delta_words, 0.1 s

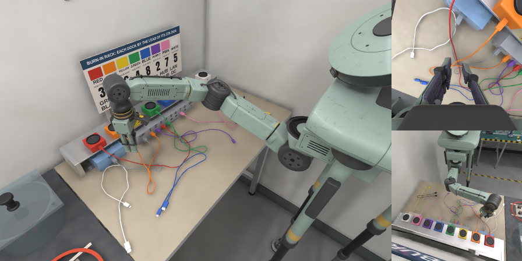R -243 595 578, 0 100 1, 11 -1 99, 24. Base. Camera 1582, 0 67 74, 100 1 0

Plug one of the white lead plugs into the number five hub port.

R right 15 down 6 near 20 ccw 9
